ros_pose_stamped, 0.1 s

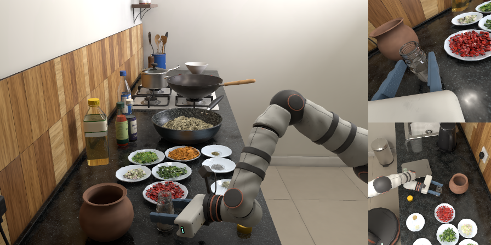R 435 -537 57, 33 -92 -21, -94 -34 0, 60. Camera 933 41 550, -65 -68 -33, -72 69 0
pose: {position: {x: 0.4352, y: -0.5367, z: 0.0570}, orientation: {x: 0.635, y: -0.447, z: 0.516, w: 0.361}}
gripper: {position: 0.0601}

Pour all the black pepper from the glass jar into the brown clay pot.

pose: {position: {x: 0.4372, y: -0.5377, z: 0.0553}, orientation: {x: 0.636, y: -0.447, z: 0.516, w: 0.360}}
